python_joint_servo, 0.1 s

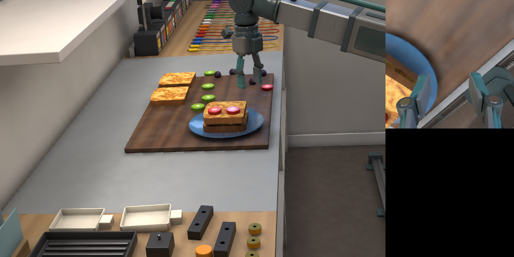R joints 17 105 70 74 0 -105 28, 609 -173 953, 1 0 -100, -71 -71 -1, 46. Torso joints 535. Base. Camera 446 1508 1538, 18 -90 -39, -98 -15 -10
arm.servo_j([0.304, 1.831, 0.070, 0.074, 0.007, -1.825, 0.481])
arm.gripper.move(0.046)
torso.move(0.535)
base.move(0.000, 0.000, 0.000)

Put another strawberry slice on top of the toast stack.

arm.servo_j([0.404, 1.804, 0.072, 0.076, 0.002, -1.797, 0.380])
